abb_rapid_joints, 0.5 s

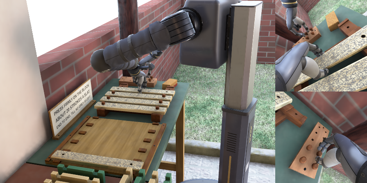R joints 50 59 -78 100 41 -40 41, 538 -268 42, 0 0 -100, 96 28 0, 19, tips 15 30 124, 24 64 125, 7 63 125, -10 40 66, -21 39 60. L joints 66 21 -102 95 57 -37 12, 436 -70 39, 0 0 -100, -28 96 0, 44, tips 15 -17 125, 24 -76 126, 7 -76 125, -10 -43 56, -22 -42 51. Torso joints 773. Base. Camera -424 1211 691, 52 -76 -39, -83 -55 -5
T_ROB_R: MoveAbsJ [49.7,58.7,-78.1,99.7,40.6,-40.1,41.2], vmax, fine, tool0;
T_ROB_R: g_MoveTo 19.1;
T_ROB_R: Set_thumb [15.2,29.6,124.2];
T_ROB_R: Set_index [23.7,64.4,124.9];
T_ROB_R: Set_middle [6.7,63.1,125.2];
T_ROB_R: Set_ring [-9.6,40.1,65.5];
T_ROB_R: Set_little [-21.4,39.1,59.6];
T_ROB_L: MoveAbsJ [66.2,20.5,-101.8,95.5,57.4,-37.0,12.0], vmax, fine, tool0;
T_ROB_L: g_MoveTo 44.5;
T_ROB_L: Set_thumb [15.4,-16.7,124.6];
T_ROB_L: Set_index [24.0,-76.1,125.7];
T_ROB_L: Set_middle [6.7,-76.3,125.2];
T_ROB_L: Set_ring [-9.8,-42.7,56.0];
T_ROB_L: Set_little [-22.1,-41.6,50.7];
Set_torso [773.3];
Set_base [0.0,0.0,0.0];

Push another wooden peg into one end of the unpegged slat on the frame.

T_ROB_R: MoveAbsJ [49.3,58.5,-78.1,99.3,40.1,-39.6,41.3], vmax, fine, tool0;
T_ROB_R: g_MoveTo 12.6;
T_ROB_R: Set_thumb [15.4,31.0,124.5];
T_ROB_R: Set_index [23.7,58.8,124.9];
T_ROB_R: Set_middle [5.7,60.8,125.3];
T_ROB_R: Set_ring [-9.6,40.2,65.3];
T_ROB_R: Set_little [-21.0,39.2,59.0];
T_ROB_L: MoveAbsJ [66.3,20.6,-101.6,95.6,57.4,-37.2,12.0], vmax, fine, tool0;
T_ROB_L: g_MoveTo 50.9;
T_ROB_L: Set_thumb [15.2,-12.3,124.4];
T_ROB_L: Set_index [24.2,-79.8,125.5];
T_ROB_L: Set_middle [6.7,-79.9,125.2];
T_ROB_L: Set_ring [-9.9,-42.9,56.0];
T_ROB_L: Set_little [-21.7,-41.6,50.6];
